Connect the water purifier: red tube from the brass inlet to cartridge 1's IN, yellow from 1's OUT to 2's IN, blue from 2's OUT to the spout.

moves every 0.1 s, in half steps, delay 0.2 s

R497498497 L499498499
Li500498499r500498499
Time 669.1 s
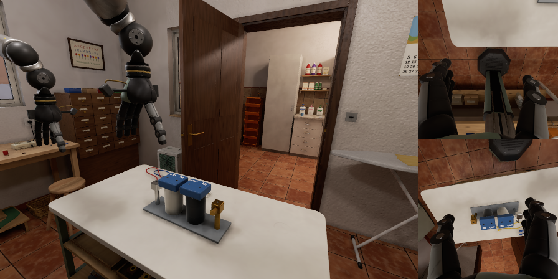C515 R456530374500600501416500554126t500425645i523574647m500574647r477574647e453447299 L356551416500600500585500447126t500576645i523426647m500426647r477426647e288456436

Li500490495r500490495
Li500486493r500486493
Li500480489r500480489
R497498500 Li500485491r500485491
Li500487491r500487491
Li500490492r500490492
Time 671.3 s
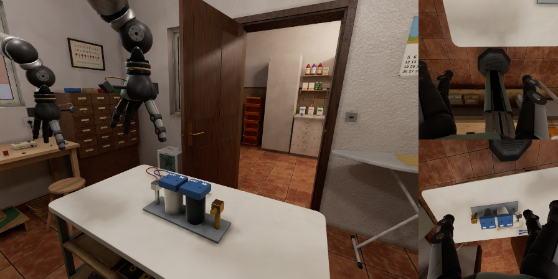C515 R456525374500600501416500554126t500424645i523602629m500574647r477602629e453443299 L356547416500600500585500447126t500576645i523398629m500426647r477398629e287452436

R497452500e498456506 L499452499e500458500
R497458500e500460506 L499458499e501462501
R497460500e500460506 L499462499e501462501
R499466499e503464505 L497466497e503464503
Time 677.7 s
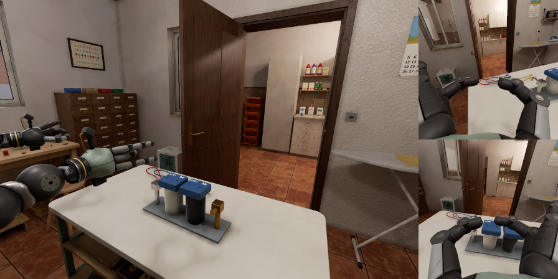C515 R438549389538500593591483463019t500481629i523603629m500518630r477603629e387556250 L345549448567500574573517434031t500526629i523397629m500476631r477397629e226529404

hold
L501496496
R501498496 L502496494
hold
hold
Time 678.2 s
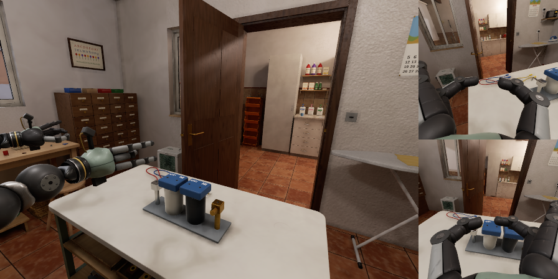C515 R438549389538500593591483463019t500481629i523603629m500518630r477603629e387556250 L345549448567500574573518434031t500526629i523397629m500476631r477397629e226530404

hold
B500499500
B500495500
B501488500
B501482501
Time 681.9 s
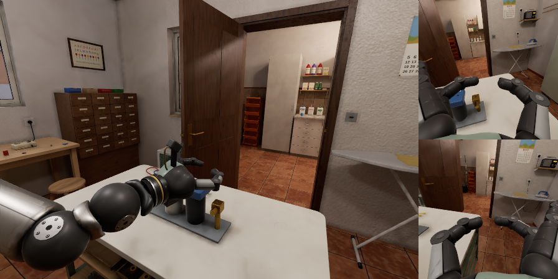C515 R599549304535500594592483466019t500481629i523603629m500518630r477603629e554556163 L504548360565500576575518436031t500526629i523397629m500476631r477397629e387530312

B500492500
B500496500
B500496503
B501492508
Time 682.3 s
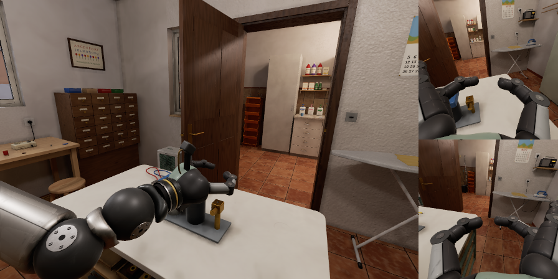C515 R604549302535500594592483466019t500481629i523603629m500518630r477603629e558556161 L509549357565500576575518436031t500526629i523397629m500476631r477397629e391530310

B502486514
B503479519
B503473523
B504468528
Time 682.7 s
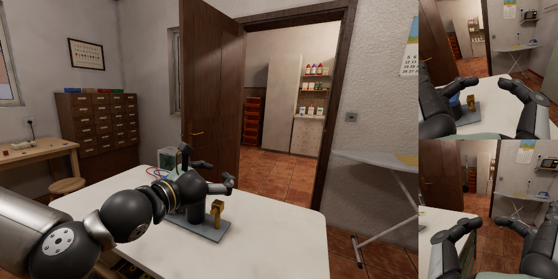C515 R604548304532500595593482469019t500481629i523603629m500518630r477603629e565556161 L507549357562500578577517439031t500526629i523397629m500476631r477397629e393530303

B505463533
B506459537
B506455541
B507451544
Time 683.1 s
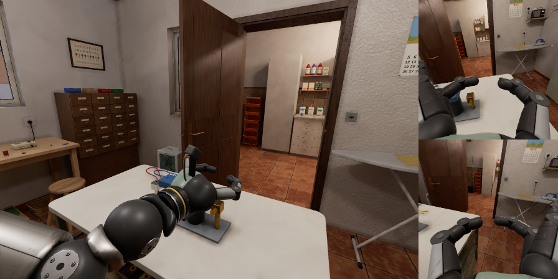C515 R612548308523500597596482477019t500481629i523603629m500518630r477603629e586556162 L510549351555500583582517446031t500526629i523397629m500476631r477397629e401530287

B508447548
B509442553
B509440555
B510437557
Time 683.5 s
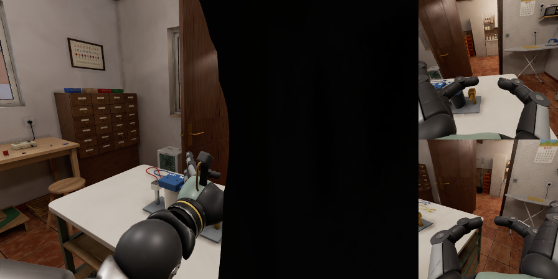C515 R619548315509500600598482491019t500481629i523603629m500518630r477603629e616556168 L513549344543500590589517458031t500526629i523397629m500476631r477397629e415530264

B511434560
B511433561
B511431562
B512429564
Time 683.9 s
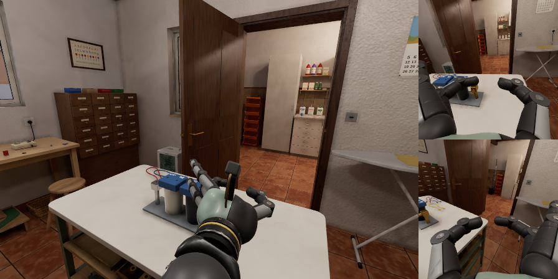C515 R629548326491500600598482509019t500481629i523603629m500518630r477603629e652556181 L519548336526500597595518474031t500526629i523397629m500476631r477397629e436530239

B512428566
B512428566
B512428566
B512428565
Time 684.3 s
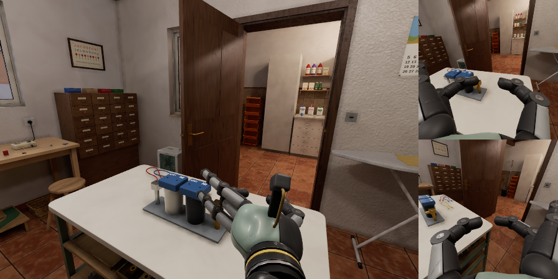C515 R636548340472500596594482528019t500481629i523603629m500518630r477603629e688556203 L527548328506500600598518494031t500526629i523397629m500476631r477397629e465530217

B512429565
B511430564
B511431562
B510435559
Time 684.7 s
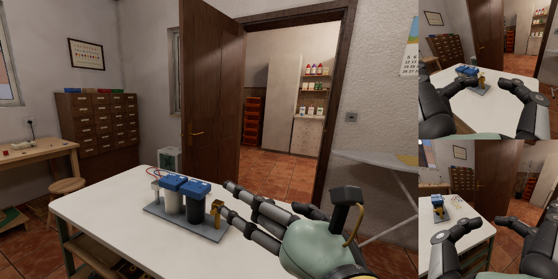C515 R641548356453500588587482546019t500481629i523603629m500518630r477603629e719556232 L536548322486500599598518513031t500526629i523397629m500476631r477397629e497530201

B510436559
B510438556
B509441553
B508447549
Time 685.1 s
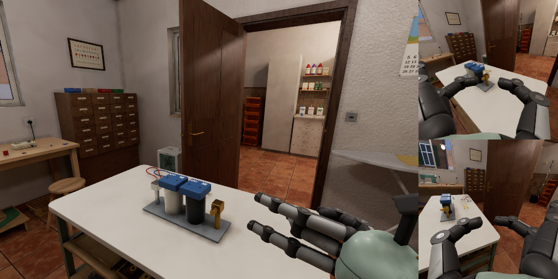C515 R642548370438500578577482561019t500481629i523603629m500518630r477603629e741556261 L545548318469500595594518531031t500526629i523397629m500476631r477397629e529530192

B507450546
B507455541
B506459537
B505463533
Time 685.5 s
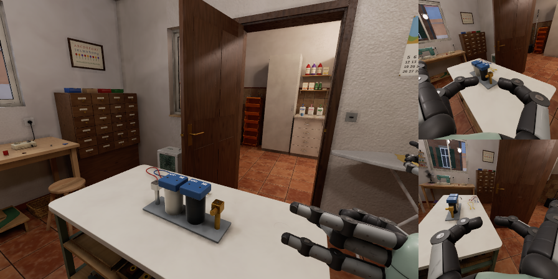C515 R642549382427500569567483572019t500481629i523603629m500518630r477603629e754556287 L553548316455500589588518544031t500526629i523397629m500476631r477397629e554530189

B504469527
B503474523
B502480519
B502485514
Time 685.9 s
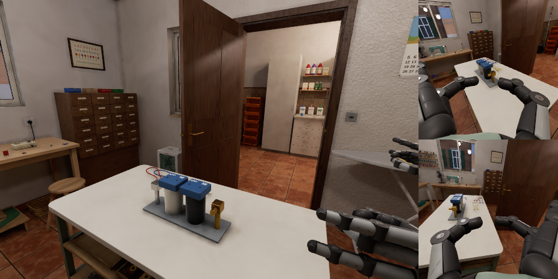C515 R640549390421500561560483578019t500481629i523603629m500518630r477603629e761556305 L559548316447500585583518552031t500526629i523397629m500476631r477397629e570530189

B501491509
B500496504
B500497502
B501494504
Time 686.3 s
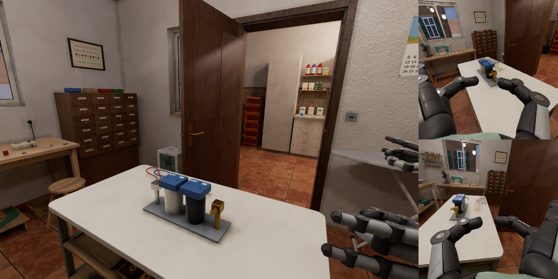C515 R639549393419500558557483580019t500481629i523603629m500518630r477603629e763556311 L560549316444500583581518555031t500526629i523397629m500476631r477397629e576530189

B501489508
B501483512
B502478516
B502474520
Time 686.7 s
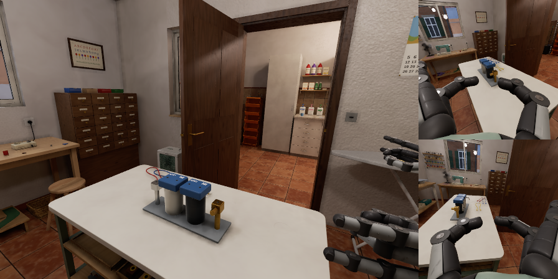C515 R638548394418500557556482581019t500481629i523603629m500518630r477603629e765556316 L561549315442500582580517557031t500526629i523397629m500476631r477397629e580530190

B503469523
B503465526
B504461529
B504458532
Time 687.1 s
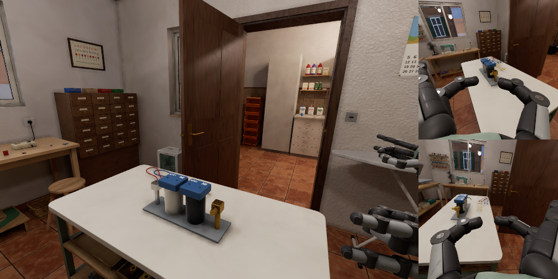C515 R639548400414500551551482584019t500481629i523603629m500518630r477603629e770556331 L567549317437500578577517562031t500526629i523397629m500476631r477397629e594530193

B505453535
B505449538
B506445541
B506443543
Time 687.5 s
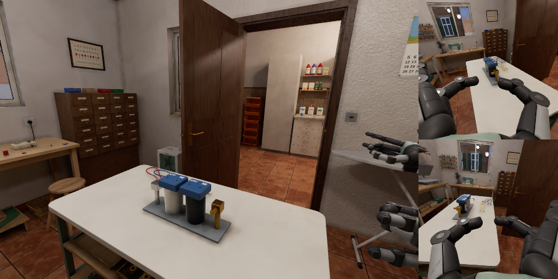C515 R638548410410500543542482589019t500481629i523603629m500518630r477603629e775556356 L574549320430500571570517569031t500526629i523397629m500476631r477397629e615530200

B507439545
B507437547
B508434550
B508432552
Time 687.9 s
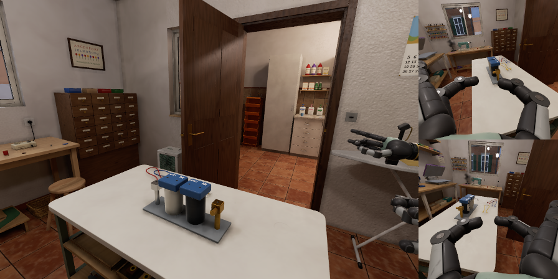C515 R636548423405500530530482594019t500481629i523603629m500518630r477603629e779556388 L585548325421500561560517578031t500526629i523397629m500476631r477397629e641530212

B508430552
B508429552
B508427554
B509428555
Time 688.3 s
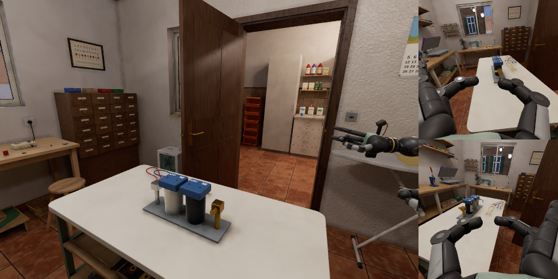C515 R630548437401500515515482597019t500481629i523603629m500518630r477603629e777556426 L595549333412500548547518586031t500526629i523397629m500476631r477397629e670530230

B509427555
B509427555
B509426555
B509426556
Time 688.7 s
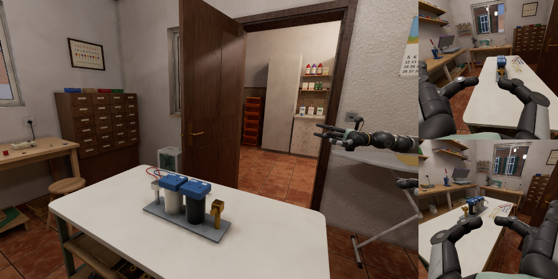C515 R622548452400500498498482598019t500481629i523603629m500518630r477603629e769556465 L606548343405500533532518593031t500526629i523397629m500476631r477397629e696530254

B508428555
B508430553
B508430552
B508430552
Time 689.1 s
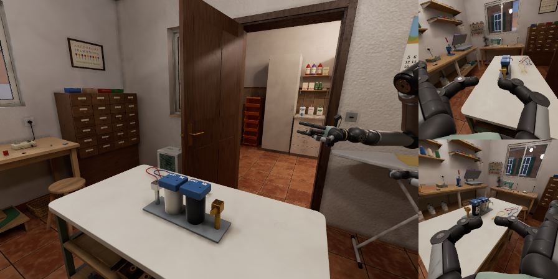C515 R612549465402500481482483597019t500481629i523603629m500518630r477603629e754556502 L614548355401500516516518597031t500526629i523397629m500476631r477397629e717530282

B508433550
B508436548
B507438546
B506441544
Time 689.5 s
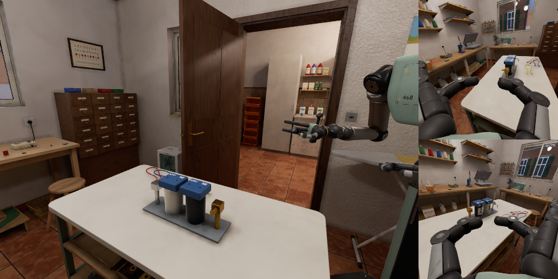C515 R600548475406500466467482593019t500481629i523603629m500518630r477603629e735556533 L619548366400500501501518598031t500526629i523397629m500476631r477397629e733530310

B506445542
B506448540
B505451537
B504455533
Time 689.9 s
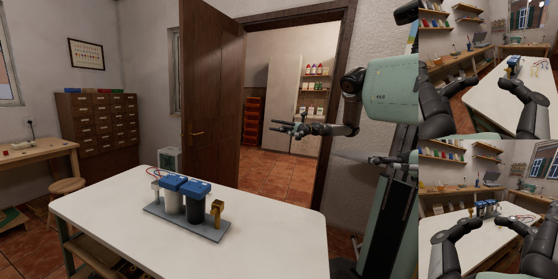C515 R589548482411500454455482587019t500481629i523603629m500518630r477603629e716556557 L623548377401500487487518598031t500526629i523397629m500476631r477397629e743530336

B504459530
B504463528
B503468524
B502472521
